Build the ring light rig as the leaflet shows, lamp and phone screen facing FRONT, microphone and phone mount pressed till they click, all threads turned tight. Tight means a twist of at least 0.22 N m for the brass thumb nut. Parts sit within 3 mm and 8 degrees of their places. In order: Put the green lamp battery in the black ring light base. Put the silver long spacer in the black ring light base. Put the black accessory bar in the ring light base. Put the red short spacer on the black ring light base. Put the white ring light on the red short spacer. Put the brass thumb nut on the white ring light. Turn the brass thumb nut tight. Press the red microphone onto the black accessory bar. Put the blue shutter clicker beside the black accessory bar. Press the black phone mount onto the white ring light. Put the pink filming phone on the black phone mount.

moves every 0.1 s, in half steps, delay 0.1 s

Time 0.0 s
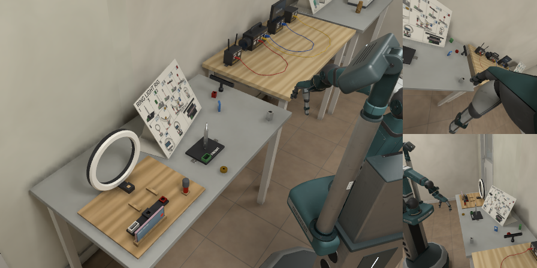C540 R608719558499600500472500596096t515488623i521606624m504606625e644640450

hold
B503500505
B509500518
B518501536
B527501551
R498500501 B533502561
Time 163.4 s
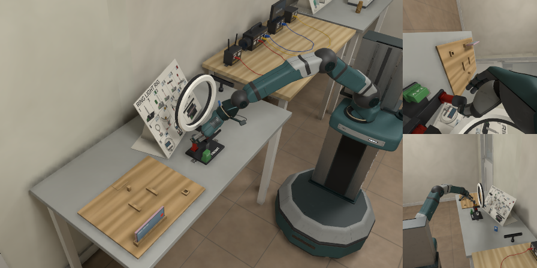C540 R505747537450579537444503417040t515519625i521574625m504575626e623672566

R524446483500496498500
R517464488
R507484493
hold
hold
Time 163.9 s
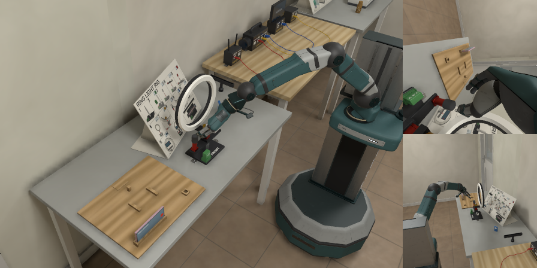C540 R510738534450579535446504416040t515519625i521574625m504575626e629666566

B501500500
B509500501
B523500501
B538500501
B550500502
B556500502
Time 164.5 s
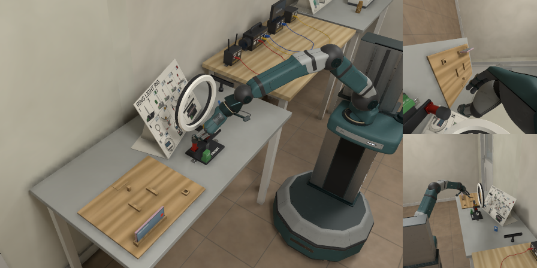C540 R505737526450579535446503416040t515519625i521574625m504575626e624666558

B556500502
B549500502
B539500502
B524500501
hold
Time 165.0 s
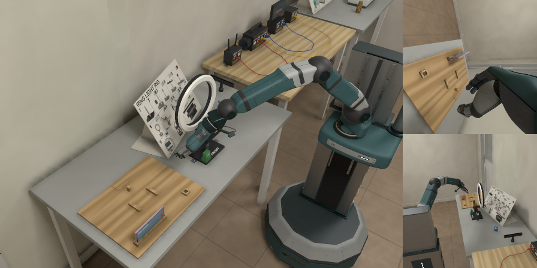C540 R488738502450579535447504415040t515519625i521574625m504575626e607666535

hold
hold
hold
hold
hold
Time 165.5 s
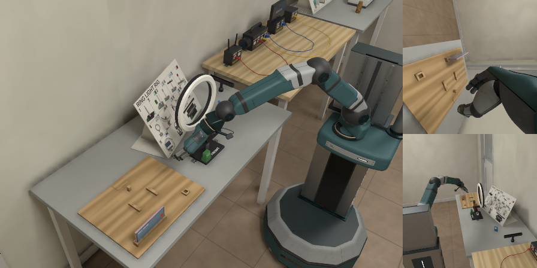C540 R488738502449579535447504415040t515519625i521574625m504575626e607666535

hold
hold
R511502521496508498500t500494499i500506500m500505499
R521506546490516499500
R534508566484522500500
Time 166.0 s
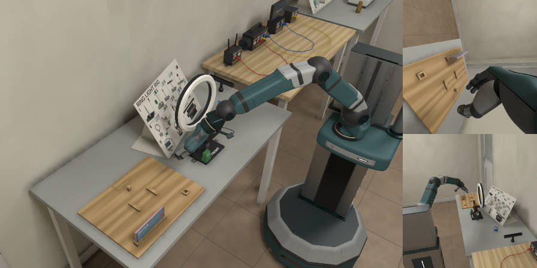C540 R490738506452580535443501418048t515516624i521578625m504578625e609663537

R540508580482528498500
R546510585480530498500
R548510585480530498500
R550510583480530498500
R552512581480530498500
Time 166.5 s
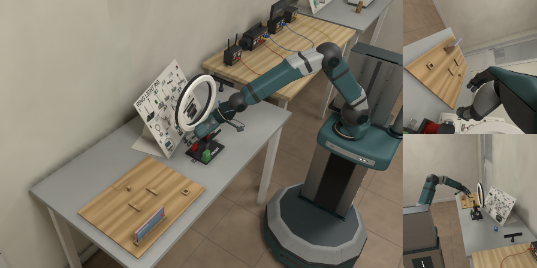C540 R501741525460586531425489435051t515514624i521580625m504580625e617655544

R555512578478530501500
R557510578478530501500
R557510576480530500500
R559512572478530501500
R562512567478530503500
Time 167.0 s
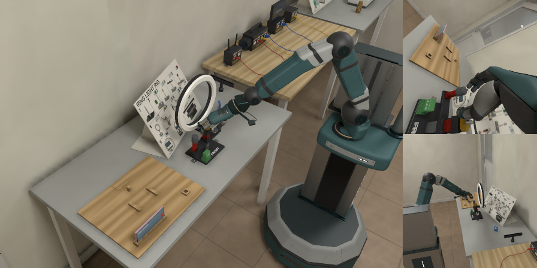C540 R516744544467592523411477461051t515514624i521580625m504580625e627648551

R564512565480528502500
R564512565480528502500
R566512561478530505500
R567512557478530505500
R567512555478528505500
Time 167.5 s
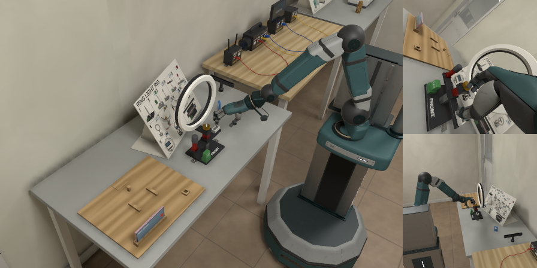C540 R535747561468594511405468495051t515514624i521580625m504580625e640643556

R563512553478528505500
R558514552479530507500
R546514551479528507500
R532516553481528506500
R520516554479528507500
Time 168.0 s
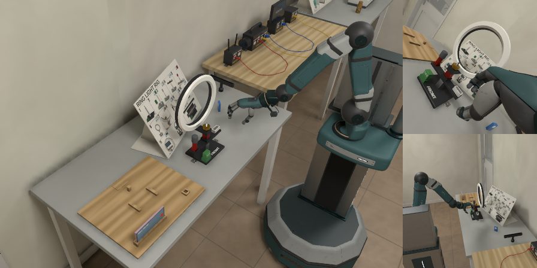C540 R548750572464593502409465523051t515514624i521580625m504580625e645641558

R511518555479528509500
R499518559479528511500
R493520561479528511500
R489520564479528511500
R487520564479528512500
